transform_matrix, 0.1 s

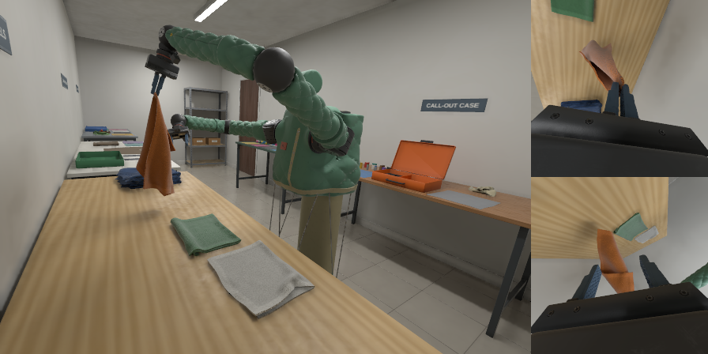R 621 -380 1089, 20 80 -57, -91 37 20, 68. L 786 -76 1333, 30 -8 -95, 95 2 30, 5. Base. Camera 983 1009 1264, -55 -80 -24, -83 55 6
right matrix: -0.368 -0.908 0.200 0.621 -0.478 0.369 0.797 -0.380 -0.798 0.197 -0.570 1.089; gripper: 0.068
left matrix: 0.008 0.954 0.299 0.786 0.997 0.015 -0.076 -0.076 -0.077 0.299 -0.951 1.333; gripper: 0.005
base: 0.000 0.000 0.000

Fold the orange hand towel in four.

right matrix: -0.368 -0.908 0.200 0.621 -0.478 0.369 0.797 -0.380 -0.797 0.197 -0.570 1.089
left matrix: 0.010 0.954 0.299 0.786 0.997 0.013 -0.076 -0.075 -0.076 0.299 -0.951 1.333; gripper: 0.000
